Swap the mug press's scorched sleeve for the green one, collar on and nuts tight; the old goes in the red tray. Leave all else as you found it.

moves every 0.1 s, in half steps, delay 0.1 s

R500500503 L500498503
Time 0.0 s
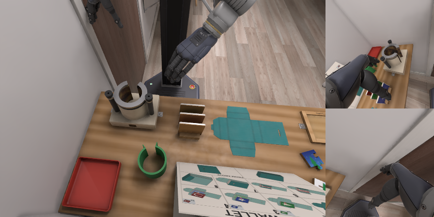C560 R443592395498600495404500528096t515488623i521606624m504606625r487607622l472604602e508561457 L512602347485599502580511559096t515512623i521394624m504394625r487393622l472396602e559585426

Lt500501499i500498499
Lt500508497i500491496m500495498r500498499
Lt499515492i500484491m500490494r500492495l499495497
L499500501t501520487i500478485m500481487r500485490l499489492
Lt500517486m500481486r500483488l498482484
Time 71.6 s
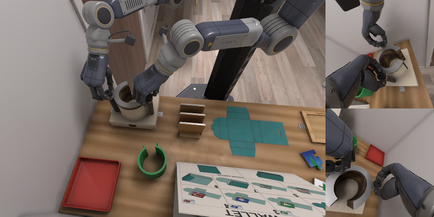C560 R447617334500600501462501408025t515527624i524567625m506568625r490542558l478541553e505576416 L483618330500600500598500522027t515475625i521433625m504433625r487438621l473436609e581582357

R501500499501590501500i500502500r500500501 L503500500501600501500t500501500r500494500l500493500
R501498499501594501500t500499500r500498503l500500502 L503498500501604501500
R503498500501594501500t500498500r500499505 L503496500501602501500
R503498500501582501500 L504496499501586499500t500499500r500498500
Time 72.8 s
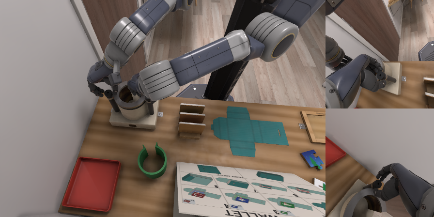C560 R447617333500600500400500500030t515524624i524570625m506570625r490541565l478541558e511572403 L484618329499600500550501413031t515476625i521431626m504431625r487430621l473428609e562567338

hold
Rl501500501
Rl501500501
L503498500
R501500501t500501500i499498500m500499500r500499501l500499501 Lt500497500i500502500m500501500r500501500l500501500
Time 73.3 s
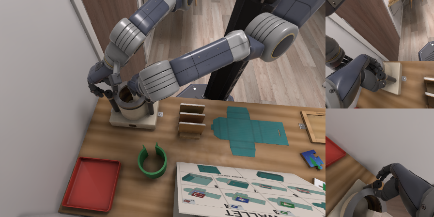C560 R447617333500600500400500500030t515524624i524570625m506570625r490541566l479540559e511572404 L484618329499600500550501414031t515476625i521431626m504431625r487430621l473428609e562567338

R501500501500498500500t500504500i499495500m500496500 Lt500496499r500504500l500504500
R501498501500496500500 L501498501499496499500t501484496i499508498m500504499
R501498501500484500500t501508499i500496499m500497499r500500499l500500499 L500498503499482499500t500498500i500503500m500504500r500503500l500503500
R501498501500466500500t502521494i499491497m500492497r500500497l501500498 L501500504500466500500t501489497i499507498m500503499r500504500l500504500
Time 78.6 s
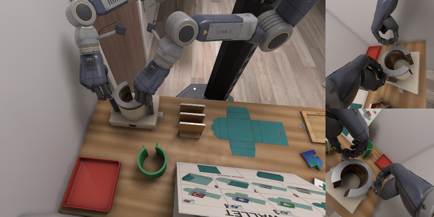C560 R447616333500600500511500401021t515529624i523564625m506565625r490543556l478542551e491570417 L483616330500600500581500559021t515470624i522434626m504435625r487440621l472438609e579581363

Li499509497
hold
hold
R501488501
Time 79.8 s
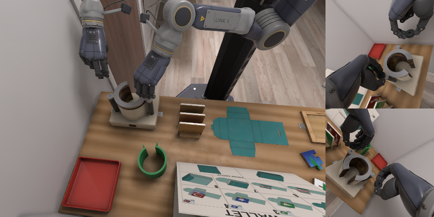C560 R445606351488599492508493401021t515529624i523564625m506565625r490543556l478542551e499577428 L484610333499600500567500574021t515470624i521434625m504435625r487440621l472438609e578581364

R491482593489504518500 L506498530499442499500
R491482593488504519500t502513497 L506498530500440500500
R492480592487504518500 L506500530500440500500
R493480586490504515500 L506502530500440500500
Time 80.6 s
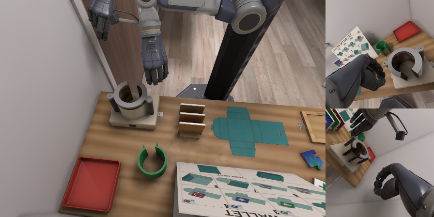C560 R440598388462590477505478403021t515529624i523564625m506565625r490543556l478542551e523585441 L486612346500600500483500599021t515470624i521434625m504435625r487440621l472438609e560572373

R503498509 L505550514500470500500
R503498500 L504566507501484501500
L503578503501494501500
L503578500
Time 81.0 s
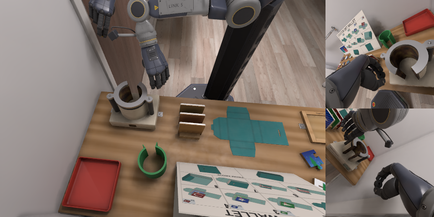C560 R440597390460589477505477403021t515529624i523564625m506565625r490543556l478542551e525585441 L486625348500600500465500593021t515470624i521434625m504435625r487440621l472438609e555568375

L503572500
L503560500
L503546500
L503530500
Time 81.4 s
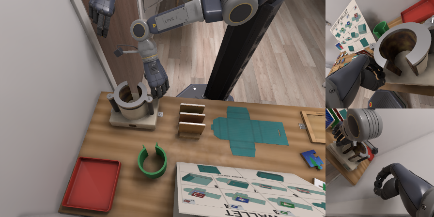C560 R440597390460589477505477403021t515529624i523564625m506565625r490543556l478542551e525585441 L486640349501600500464500593021t515470624i521434625m504435625r487440621l472438609e551565374

L503516500
L503510500
L503506500
hold
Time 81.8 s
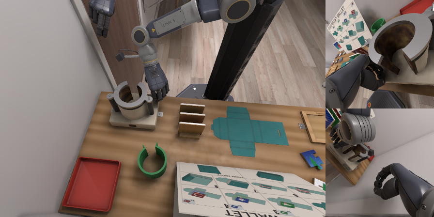C560 R440597390460589477505477403021t515529624i523564625m506565625r490543556l478542551e525585441 L486645349500600500464500593021t515470624i521434625m504435625r487440621l472438609e548563373

hold
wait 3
L504498499
hold
hold
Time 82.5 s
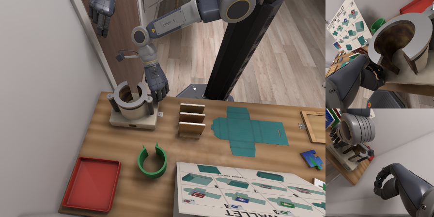C560 R440597390460589477505477403021t515529624i523564625m506565625r490543556l478542551e525585441 L486645349500600500464500593021t515470624i521434625m504435625r487440621l472438609e549563373

hold
L503500500t501494499i499505499m500502500
Lt499500500i500501500m500501500
L503498500t500501500i500498500m500498500r500498500l500498500
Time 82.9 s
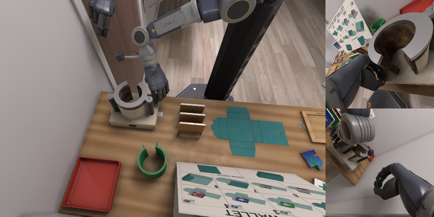C560 R440597390460589477505477403021t515529624i523564625m506565625r490543556l478542551e525585441 L486645348500600500464500593021t515471624i521434626m504435625r487440621l472438609e549563373

L503494500t500502500i500497500m500497500r500497500l500497500
L503476500t501503500i500496500m500495500r500495500l500495500
L503458500t501508500i500492500m500492500r500488500l500489500
Rt500513496i499495499 L504442499t500516500i500486500m500485500r500480500l499483500
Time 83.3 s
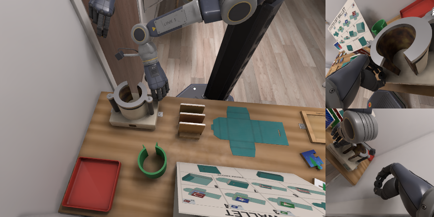C560 R440598390460589477505477403021t515529624i523564625m506565625r490543556l478542551e525585441 L486641348500600500464500593028t515474624i521430626m504431625r487436621l472434609e550564373

L504430499t500522500i500479500m500479500r500475500l499479500
L503424500t500526500i500475500m500475500r500478501l500478497
L501422501t500527498i500474497m500474499r500473499l500476491
L500424500500504500500t500526493i500475491m500474493r500476495l500476486
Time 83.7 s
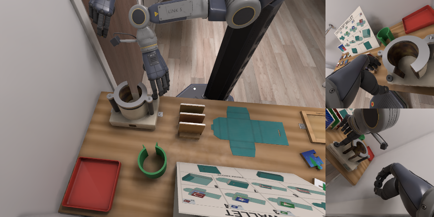C560 R440597390460589477505477403021t515529624i523564625m506565625r490543556l478542551e525585441 L486624348500600500464500593089t515504625i521400626m503401626r487403623l471404607e555568374

L496430496500510500500t500523490i500477487m501478490r500472487l500478485e501500507
L490446493499520499500t498519489i500483488m501485490
L485462490499530499500i500490493m500489493r500488492
L478480485500542500500t500506495m500494496l499495495
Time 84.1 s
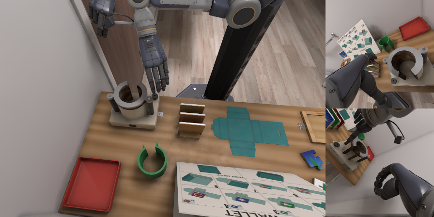C560 R440597390460589477505477403021t515529624i523564625m506565625r490543556l478542551e525585441 L483611347501600500479500598096t513529613i522377612m504378615r487376610l471383592e556569375

L474492483501550501500t502502498l499496496
L472498482500554500500
L470498482499556501500
L470498482500558503500
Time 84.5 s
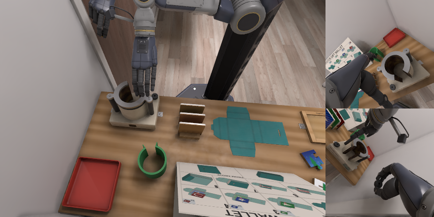C560 R440597390460589477505477403021t515529624i523564625m506565625r490543556l478542551e525585441 L476610343501600500520500598096t515531611i521376612m504375613r487375609l470379589e560572371

L471500483501558501500
L471500481500556500500
L471500481499554501500
L475504485500548503500
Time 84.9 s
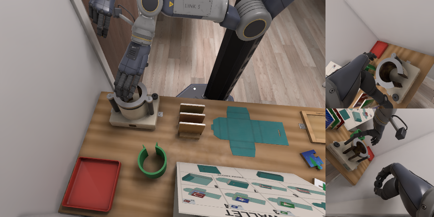C560 R440597390460589477505477403021t515529624i523564625m506565625r490543556l478542551e525585441 L469611339501600499560500580096t515531611i521376612m504375613r487375609l470379588e563574366

L481508488501538501500
L488512492501526501500
L495512494501516501500
L500510497500508500500
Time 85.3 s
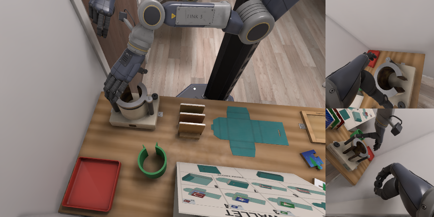C560 R440597390460589477505477403021t515529624i523564625m506565625r490543556l478542551e525585441 L465613337500600500576500565096t515531611i521376612m504375613r487375609l470379588e563574363

hold
hold
hold
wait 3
L503506500
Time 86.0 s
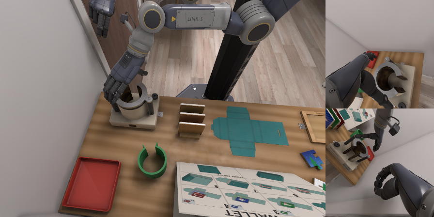C560 R440597390460589477505477403021t515529624i523564625m506565625r490543556l478542551e525585441 L465614337500600500577500564096t515531611i521376612m504375613r487375609l470379588e563574363

L503516500
L503522500
L504522499
L504522499
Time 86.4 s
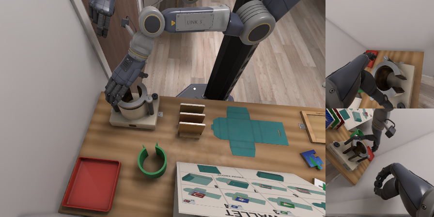C560 R440597390460589477505477403021t515529624i523564625m506565625r490543556l478542551e525585441 L465618337500600500577500564096t515531611i521376612m504375613r487375609l470379588e564575363

L504524502
L503520500
L503516500
L503512500
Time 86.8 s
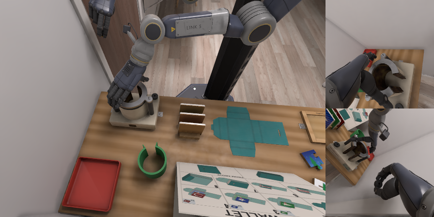C560 R440597390460589477505477403021t515529624i523564625m506565625r490543556l478542551e525585441 L465623337500600500577500564096t515531611i521376612m504375613r487375609l470379588e564575363

L503510500
L503506500
hold
hold
